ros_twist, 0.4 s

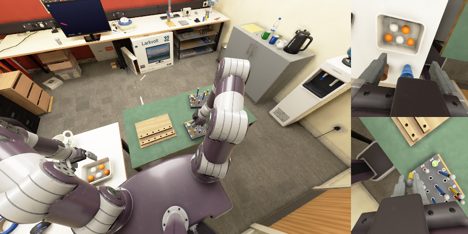R 341 -297 997, 15 29 -94, 90 -44 1, 17. L 360 383 991, 0 0 -100, 0 -100 0, 94. Base. Camera 7 -27 1708, 51 -21 -83, -38 -92 0

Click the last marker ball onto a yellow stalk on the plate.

right_twist: {linear: {x: 0.033, y: -0.234, z: 0.017}, angular: {x: 0.00, y: 0.00, z: -0.05}}
right_gripper: {position: 0.000}
left_twist: {linear: {x: 0.000, y: -0.001, z: 0.000}, angular: {x: 0.00, y: 0.00, z: 0.00}}
left_gripper: {position: 0.094}
cmd_vel: {linear: {x: 0.000, y: 0.000}, angular: {z: 0.000}}
